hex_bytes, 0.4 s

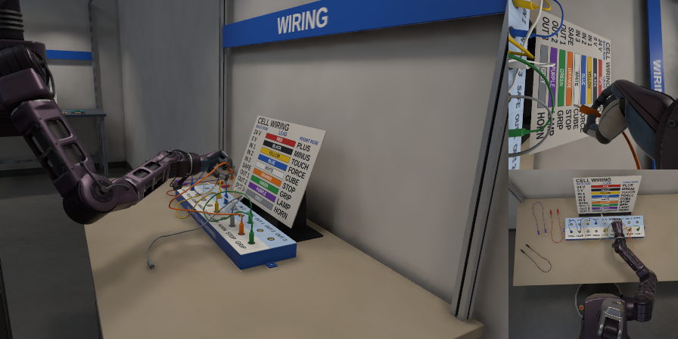R -52 287 1064, 89 45 -4, 27 -46 85, 2, tips 14 29 90, 15 47 92, 6 38 52, -8 36 47, -18 35 42. Base. Camera 481, 1 25 97, 100 -3 0

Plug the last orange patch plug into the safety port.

A2B856A2B80383E3DFFFF800800800800800800800800800800800800800800800800800800
